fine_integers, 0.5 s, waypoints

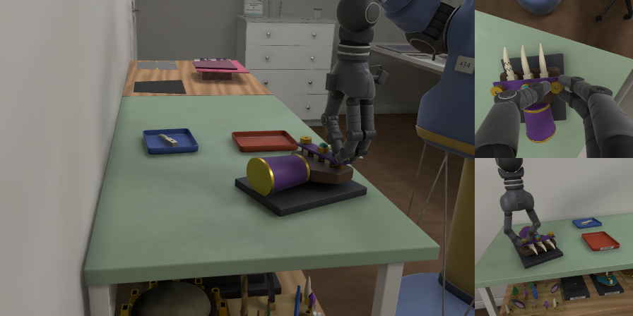R 717 89 921, 0 -1 -100, 15 99 -1, 12, tips 0 -17 176, 15 17 178, -15 19 178. Camera 1366 749 1225, -49 -80 -34, -86 51 3
71688,8852,92107,-2436,-31320,90,1219,0,-1671,17587,1517,1685,17797,-1517,1911,17790

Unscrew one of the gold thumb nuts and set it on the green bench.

72100,8810,92203,12938,-28625,52,0,0,-337,17021,1517,624,17407,-1517,749,17330
